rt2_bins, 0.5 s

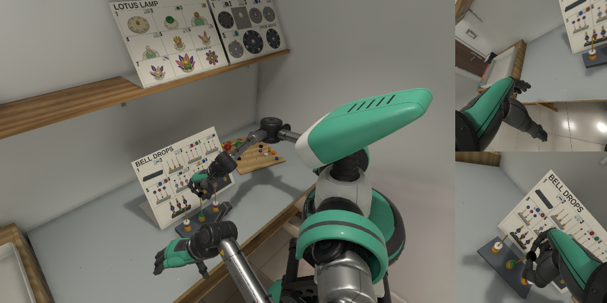R 519 -40 151, 1 1 -100, 97 -23 1, 10, tips 18 29 107, 19 63 108, 7 45 63, -10 43 56, -22 42 51. L 415 299 231, -1 0 -100, -100 0 1, 96, tips 15 12 123, 21 -106 124, 4 -106 125, -13 -107 122, -28 -104 102. Base. Camera 180 654 883, 26 -78 -56, -95 -31 0

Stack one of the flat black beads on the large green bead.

0 130 126 118 128 128 128 255 128 128 128 128 128 128 128 128 128 128 128 128 128 128 128 128 128 128 128 128 128 0 128 128 128 128 128 128 128 128 128 128 128 128 128 128 128 128 128 128
